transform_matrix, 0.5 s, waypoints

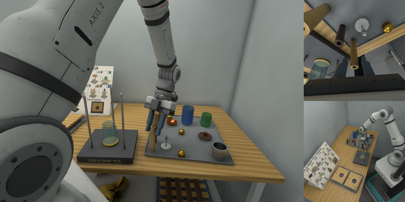R 445 105 99, -44 -5 -90, 10 -99 0, 36. Base. Camera 67 -223 414, 69 62 -37, 67 -74 2
matrix: 0.893 0.105 -0.437 0.445 0.094 -0.994 -0.047 0.105 -0.439 0.001 -0.898 0.099; gripper: 0.036
base: 0.000 0.000 0.000

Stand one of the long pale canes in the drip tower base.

matrix: 0.896 0.109 -0.431 0.444 0.098 -0.994 -0.048 0.105 -0.433 0.001 -0.901 0.099; gripper: 0.000
base: -0.001 0.000 0.000
